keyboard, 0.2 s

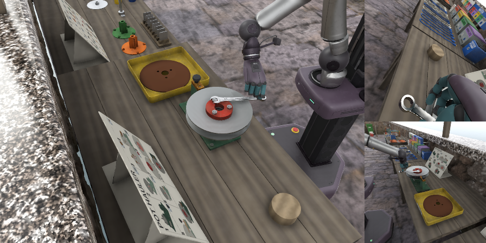R 281 749 838, 1 100 -3, 19 -4 -98, 14, tips 17 27 107, 17 68 108, 6 44 74, -10 40 66, -21 39 59. Base. Camera 1674, 1 73 68, 100 -1 0

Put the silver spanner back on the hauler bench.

> a3 r1 s1 e7 x1
